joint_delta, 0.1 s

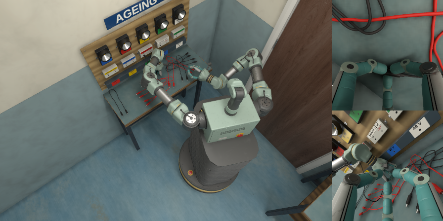R joints 93 18 -127 124 -7 -84 -47, 518 85 935, 73 68 0, 17 -18 -97, 22, tips 0 -19 147, 17 10 147, -17 10 146. L joints 97 34 -116 66 -105 80 -156, 642 316 800, 13 6 -99, -95 -28 -14, 10, tips 0 14 131, 10 -4 131, -12 -7 132. Torso joints 261. Base. Camera -464 425 2298, 45 -6 -89, -21 -98 -3

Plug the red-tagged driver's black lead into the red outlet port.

R496503507500499504510501t500500500i499500500m501499500 L503504499514496499511490t500497499i495501497m508505495 B500500500
